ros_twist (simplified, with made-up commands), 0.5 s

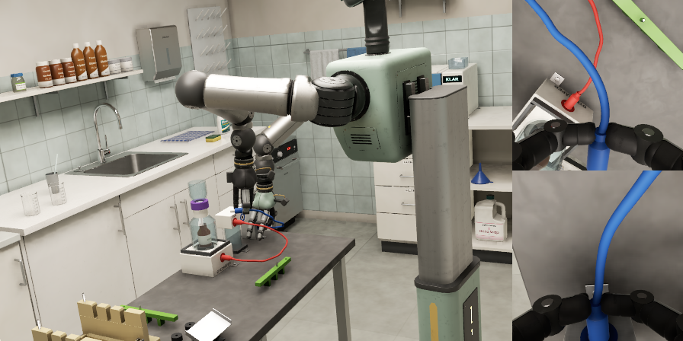R 605 -134 37, 6 1 -100, -12 99 0, 5, tips 0 -13 128, 23 94 136, 0 9 130, -23 89 139. L 470 138 201, 7 5 -100, -68 73 -1, 4, tips 0 14 128, 23 -78 146, 0 -8 130, -23 -78 145. Base. Camera -719 1563 792, 60 -76 -24, -80 -60 -11

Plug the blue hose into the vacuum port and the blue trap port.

right_twist: {linear: {x: -0.001, y: 0.000, z: 0.003}, angular: {x: 0.00, y: 0.00, z: 0.00}}
right_gripper: {position: 0.019}
right_thumb: {thumb_x: 0.000, thumb_y: -0.005, thumb_z: 0.003}
right_index: {index_x: 0.000, index_y: 0.002, index_z: -0.002}
right_middle: {middle_x: 0.000, middle_y: 0.008, middle_z: 0.004}
right_ring: {ring_x: 0.000, ring_y: 0.010, ring_z: -0.009}
left_twist: {linear: {x: -0.001, y: 0.000, z: 0.000}, angular: {x: 0.00, y: 0.00, z: 0.00}}
left_gripper: {position: 0.000}
left_thumb: {thumb_x: 0.000, thumb_y: 0.000, thumb_z: 0.000}
left_index: {index_x: 0.000, index_y: 0.000, index_z: 0.000}
left_middle: {middle_x: 0.000, middle_y: 0.000, middle_z: 0.000}
left_ring: {ring_x: 0.000, ring_y: 0.000, ring_z: 0.000}
cmd_vel: {linear: {x: 0.000, y: 0.000}, angular: {z: 0.000}}
